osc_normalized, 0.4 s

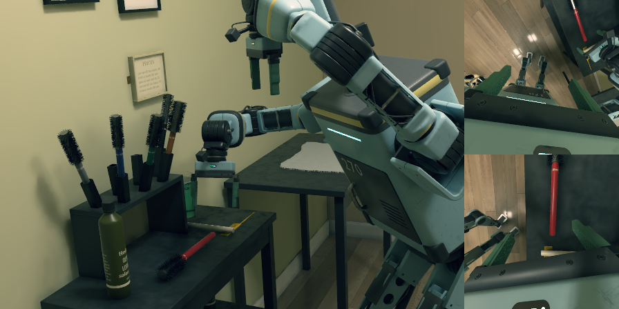R 449 -261 136, 18 26 -95, 85 -52 2, 110. L 365 -21 493, 0 0 -100, 0 -100 0, 110. Camera 890 1307 695, -30 -92 -25, -94 32 -7

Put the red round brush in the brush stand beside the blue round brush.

[0.052, 0.308, -0.124, 0.045, 0.009, -0.220, -1.00, 0.000, 0.000, 0.000, 0.000, 0.000, 0.000, -1.00]
